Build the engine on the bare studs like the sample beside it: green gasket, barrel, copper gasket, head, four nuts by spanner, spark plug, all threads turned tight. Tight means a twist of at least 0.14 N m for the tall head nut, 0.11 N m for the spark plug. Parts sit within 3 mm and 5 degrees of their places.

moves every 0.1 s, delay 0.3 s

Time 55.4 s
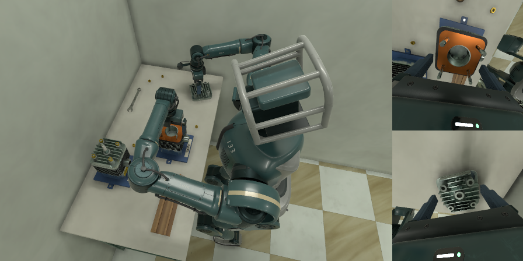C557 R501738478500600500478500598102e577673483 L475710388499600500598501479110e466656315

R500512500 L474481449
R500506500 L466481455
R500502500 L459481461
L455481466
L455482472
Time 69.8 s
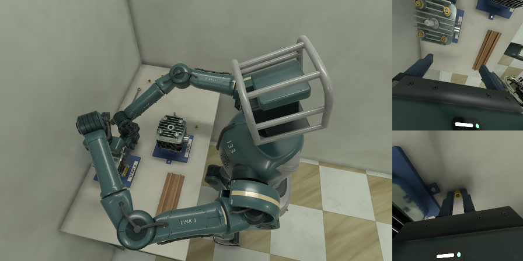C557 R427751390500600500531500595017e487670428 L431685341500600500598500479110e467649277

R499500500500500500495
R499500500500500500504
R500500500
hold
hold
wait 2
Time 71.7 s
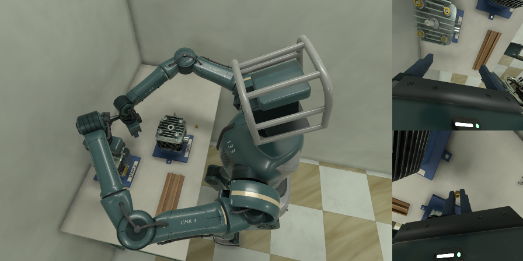C557 R433729394499600500438499579012e491659439 L431685341500600500598500479110e467649277

R514474507500456500500
R516474505499456500500
R518475503499456499500
R519476500500456499500
R520478495500455500500
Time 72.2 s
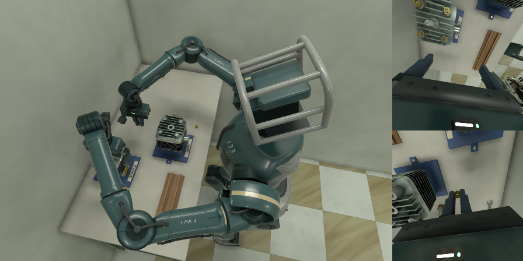C557 R441714398499600500400499506012e497652447 L432685341500600500598500479110e467649277

R521481491500455500500e507493506
R522484487500456500500e505492503
R522487484500456499500e503494501
R522490482500456499500
R521494480500457500500
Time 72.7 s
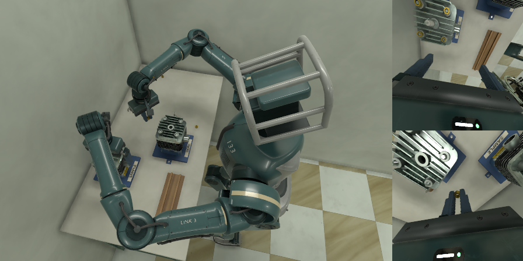C557 R452702396499600500430499428012e502648453 L431685341500600500598500479110e467649277

R519497479499460500500
R516498481500465499500
R509499489500479499500
hold
hold
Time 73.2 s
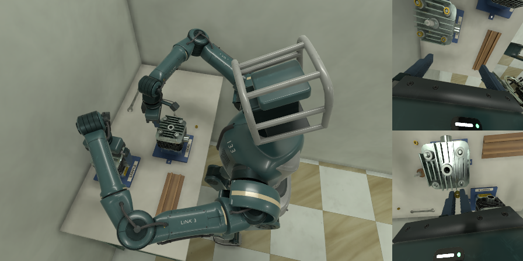C557 R464698386499600499503499400012e502647452 L432685341500600500598500479110e467649277

hold
R499508499
R499515498
R499513499
R500508500
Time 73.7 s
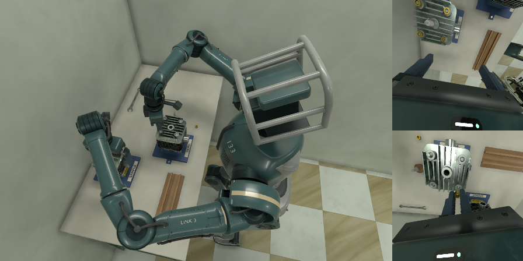C557 R465698384500600499515499401012e501647451 L432685341500600500598500479110e467649277

hold
hold
hold
R500500500
R500501500
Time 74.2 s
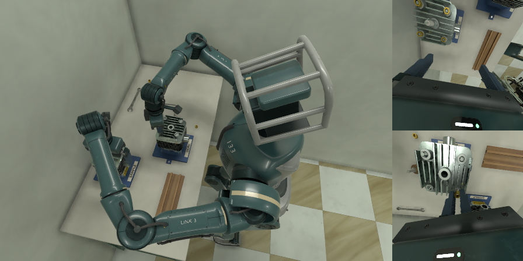C557 R465703383500600499515499401012e500650451 L431685341500600500598500479110e467649277

R500503500
R500504500
R500505500
R500506500
R500506500e500500500
R500505500e500498499
R500500500e500502501
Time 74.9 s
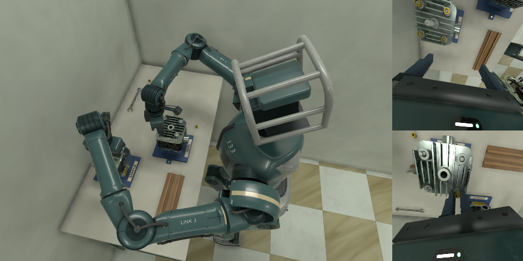C557 R465705383500600499515499401012e500651451 L432685341500600500598500479110e467649277

hold
hold
hold
hold
hold
